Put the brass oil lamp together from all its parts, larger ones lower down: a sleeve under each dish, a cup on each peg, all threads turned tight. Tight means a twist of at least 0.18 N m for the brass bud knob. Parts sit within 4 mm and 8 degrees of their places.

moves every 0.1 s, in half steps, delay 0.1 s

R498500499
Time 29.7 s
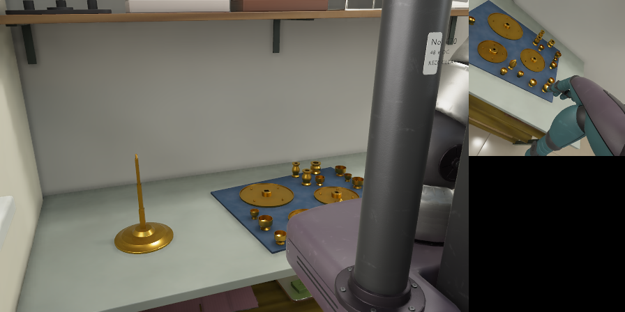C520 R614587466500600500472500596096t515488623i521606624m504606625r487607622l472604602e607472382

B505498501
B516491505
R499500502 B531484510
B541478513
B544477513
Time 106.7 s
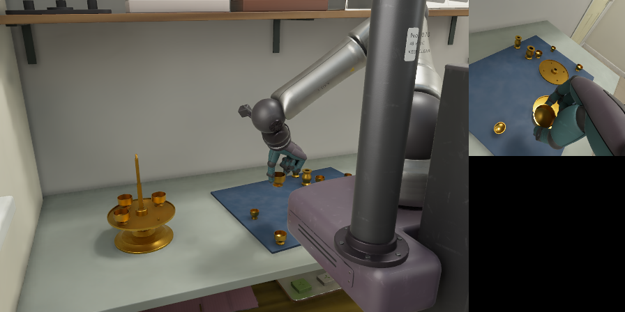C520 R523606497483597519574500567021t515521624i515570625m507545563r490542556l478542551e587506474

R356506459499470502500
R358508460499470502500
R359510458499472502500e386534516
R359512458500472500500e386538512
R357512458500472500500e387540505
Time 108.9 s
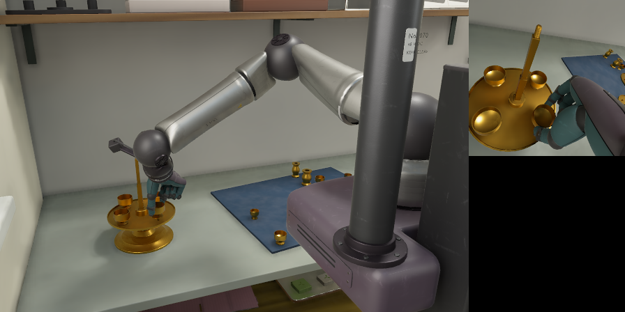C520 R448617477476597508532500595021t515521624i515570625m507545563r490542556l478542551e526526475

R503518499
hold
hold
hold
Rt501510498i502491498
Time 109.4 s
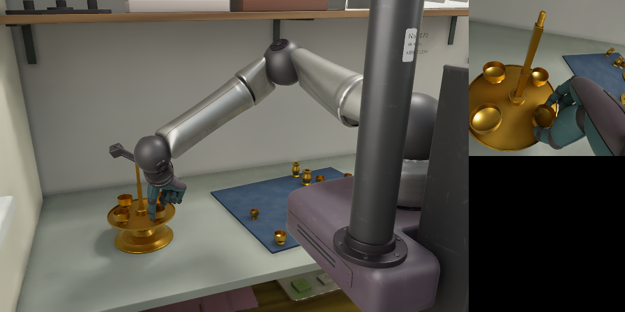C520 R448620477476597508532500595021t515521624i514570625m507545563r490542556l478542551e526529476

Rt500503500i500497500
R501498498t500499500i500501500
Rt500497500i500503500
R502496501t500495500i500505500
R502490501t500493500i500508500m500499505r500500503l500499501
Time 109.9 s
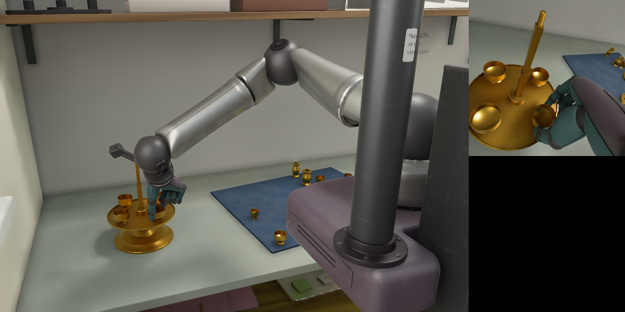C520 R448620477476597508532500595024t515520625i514572625m507545563r490542556l478542551e526529476

R504470500t500495500m500498507r500499504l501498505
R507450503t500498500i500504500m500499509r500498507l500499504
R525444517501502503500m500500506l500499503
R549452537501504503500t500503500i501499500m500501505r500499506l500499505
R578472560501508503500t500507500i501494500m500501502r500500503l501499503
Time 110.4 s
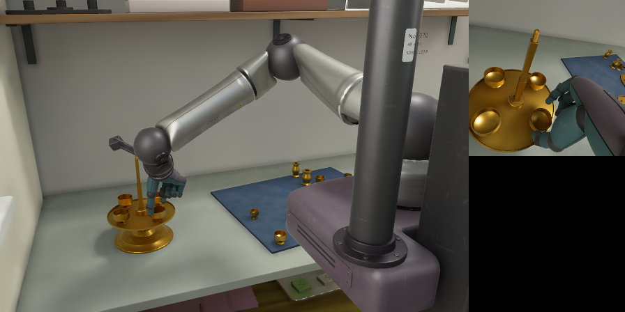C520 R448614478476597508532500595032t515514624i514580625m507543572r490540563l478540555e528525476

R600488576500508504500t500501500i500499500m500500502l501500503e598476530
R615500587502510505500t500505500i500495500m499500500e611482531
R620504591502510505500t500498500i500501500m500500501l500500501e617486527
R622506590502512505500e614486519
R621506592502512505500e614484513
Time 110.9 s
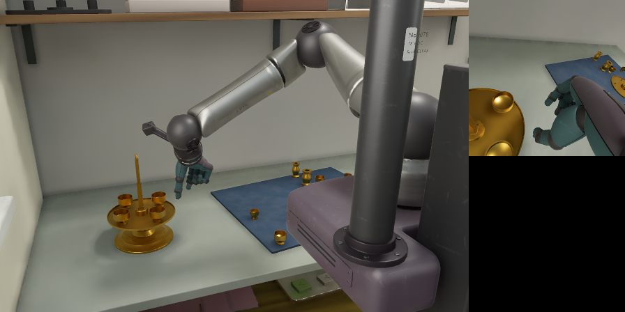C520 R466611492473596511537500593025t515519625i515575625m506543574r490540566l479539559e546520481

R621504592502512505500e613484506
R623504593502510505500e611486500
R623506593503510503500e609488495
R623506593503510503500e606492492
R621506592504512506500
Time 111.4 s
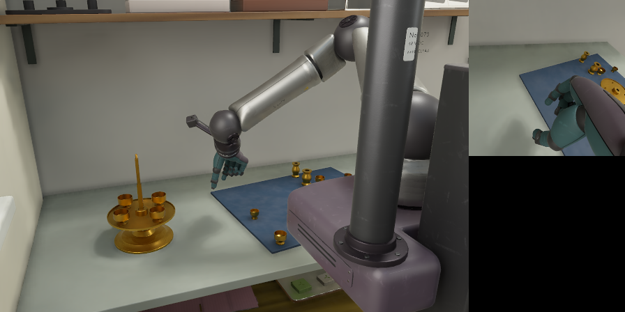C520 R486613508471595513543500590029t515516625i515577625m507544575r490540566l479539559e568517482

R621506592504512506500
R621506592504512506500
R621504592503512503500e588500479
R623504593503512503500
R621506592503510503500
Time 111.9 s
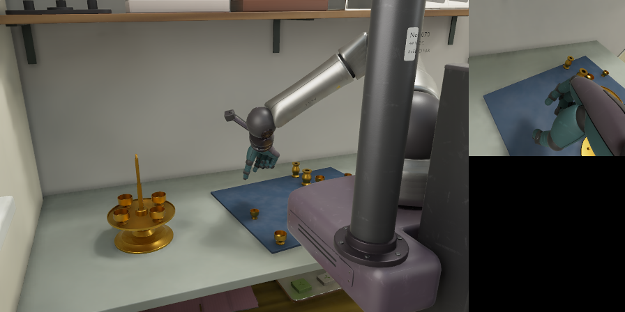C520 R511614528469593518550500586029t515516625i515577625m507544575r490540566l479539559e586515479

R621506594505510504500
R621506592505510504500e563512480
R621506592504512506500e558516482
R621506592504512506500e553520484
R620508591505512504500e545524487
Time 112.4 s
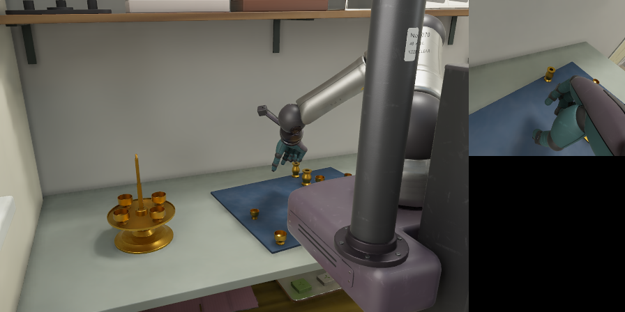C520 R532615545468592521556500583029t515516625i515577625m507544575r490540566l479539559e599517475

R617512588503510503500e537526490
R597524573503508503500e528534497
R575534554503508503500e518540503
R543534532e510538507
hold
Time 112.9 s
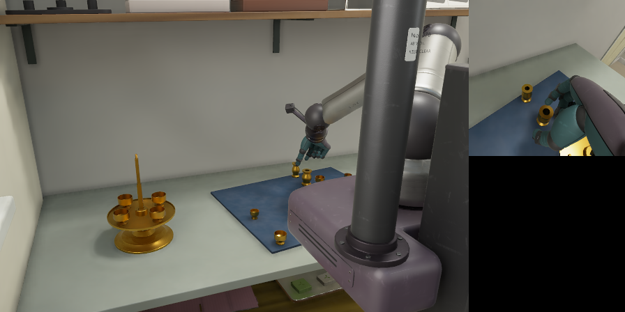C520 R553618562467591525561500579029t515516625i515577625m507544575r490540566l479539559e606522473

hold
R503500499
hold
hold
R503516503
R507532509
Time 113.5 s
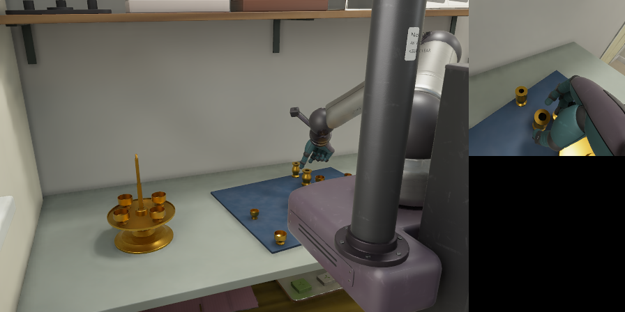C520 R557622565467590527563500578029t515516625i515577625m507544575r490540566l479539559e607525474

R508542512
R509544510
R505540504
R502540501t500506500i500495500
R501540498
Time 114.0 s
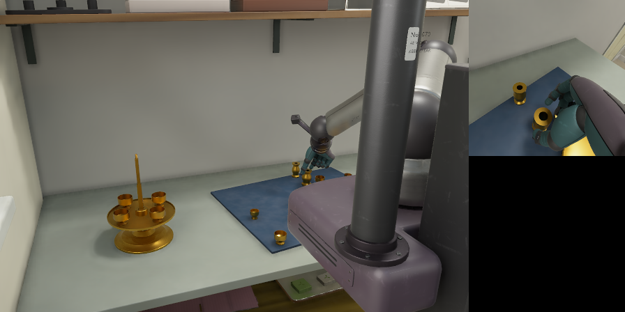C520 R559629567467591526563500578029t515516625i515577625m507544575r490540566l479539559e606531475

R501538498i500495500
R501528498t500505500i500495500
Rt500504500i500495500
Rt500505500i500495500
Rt500500499i500497500
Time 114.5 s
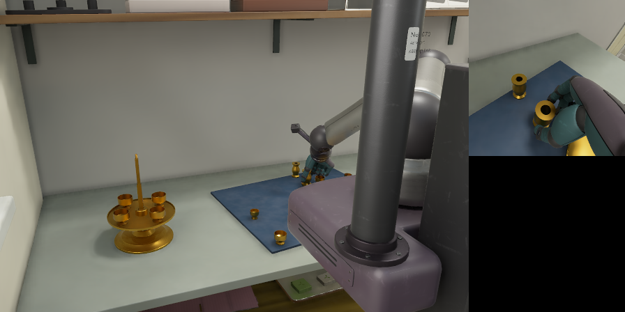C520 R559635567467591526563500578018t515523625i515570626m507544575r490540566l479539559e605535477

Rt501507498i501494498m500500499
Rt501513497i501488497m500500497r500500497l500500497
Rt501519495i502483495l501500497
Rm500500497
Rt501515497i502487497m500500497r500500497l501501498
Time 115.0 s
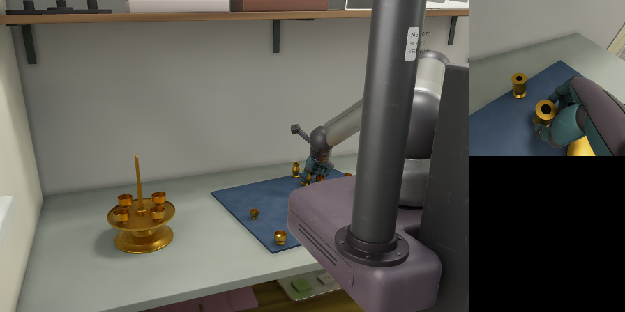C520 R559636567467591527563500578015t515525624i515567625m507544572r490540564l479539557e605536477

Rt500509498i501492498m500500497l500500498
Rt500507499i501493499m500500497r500500497l500500498
Rm500500497r500500497l500500498
Rm500500497l500501498
Rm500500497r499501498l500501498
R499494497t501509498i501491498m500500497
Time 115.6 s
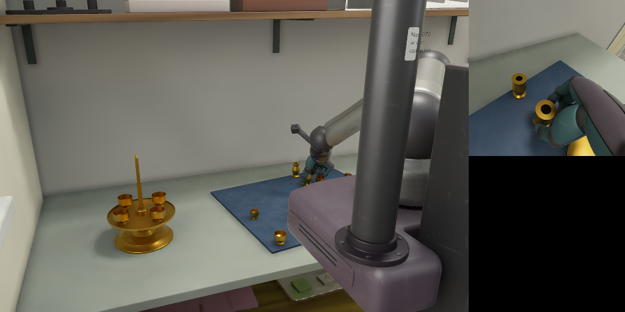C520 R559636567467590527563500578016t515525624i515568625m507544567r491540559l479540554e605535477

R497466497t501511497i501490497r499501498l500501499e504482495
R492436494500498500500t501512497i501488497m500501498l500501499e505454489
R470410478500494500500t501513497i502487497r500501499l500501499e505434485
R443402460501486498500t501512497i502489497r500501499l500501499e498426484
R414412443500480500500t501514497i502486497r500502499
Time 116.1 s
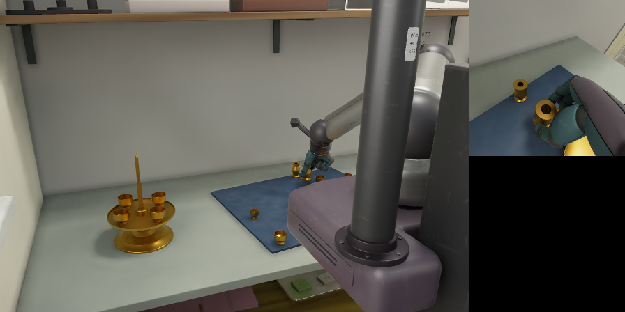C520 R558629567467591526562500578016t515525624i515568625m507545563r490541557l478541552e606530475

R395426430500476500500t501517496i502484495
R385436424500474500500t501519495i502481494e479446493
R380442420500472500500t502521494i504479493e473454497
R378444419500472500500t502524493i504477493e470456498
R378446419500472500500t502525492i504476492e465460500
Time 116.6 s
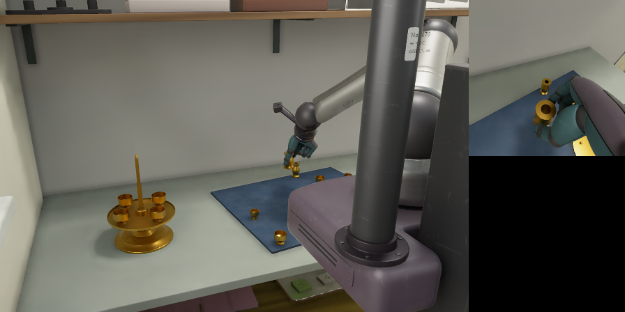C520 R539614554463591521550500587015t515526624i515567625m507545563r490543556l478542551e604518473

R378446419500472500500e461460500
R378446419500472500500e458462501
R380444420500472500500e456462501
R379446417500472500500e454464502
R380444420500472500500e449466502
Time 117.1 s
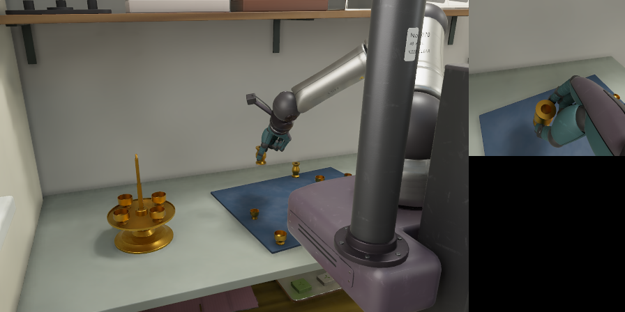C520 R515604539460591514533500594015t515526624i515567625m507545563r490543556l478542551e596510473

R380446420498472499500e445468502
R380444420500472500500e443470501
R378446419500472500500e440472502
R378446419499472502500e438474502
R380444420499472502500e435478500
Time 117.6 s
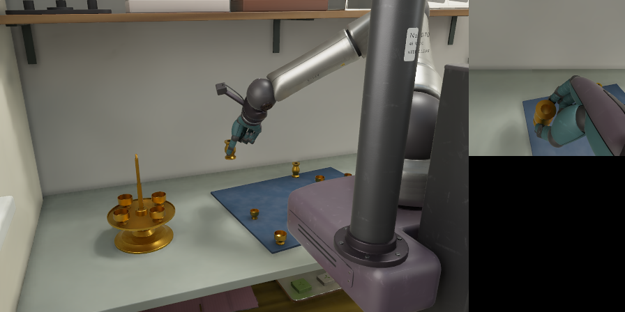C520 R494595525459591508517500598015t515526624i515567625m507545563r490543556l478542551e586504474

R380444420500472500500e435480500
R380444420500472500500e432484501
R380444420500472500500e428486499
R378446419499472502500e426490500
R381446418499474502500e425494498
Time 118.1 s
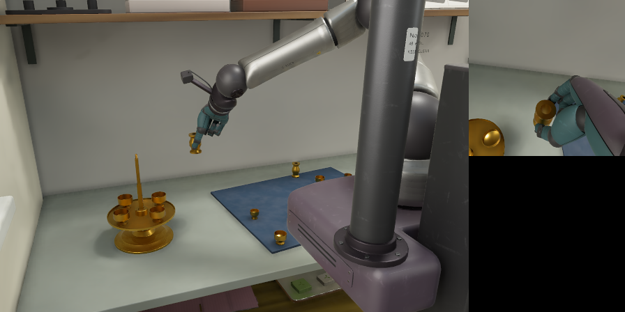C520 R471585510458591500499500600015t515526624i515567625m507545563r490543556l478542551e573500474

R380446420499474502500e422498499
R382446420500474500500e421500496
R387454423500474500500e420506498
R406476435500478500500
R432500451500482500500
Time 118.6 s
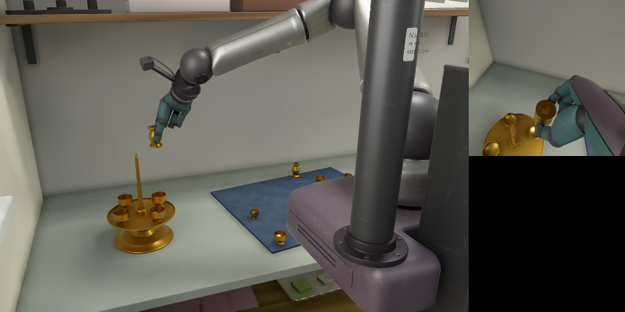C520 R445574493459591491480500598015t515526624i515567625m507545563r490543556l478542551e558499473

R460510472
hold
hold
hold
R503498497
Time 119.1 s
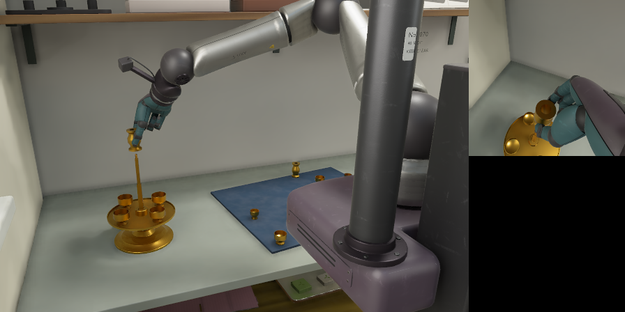C520 R436575487460591488472500596015t515526624i515567625m507545563r490543556l478542551e551502474

Rt501524492
R503500497
R501510498
R501526498
R501546498
R501564498
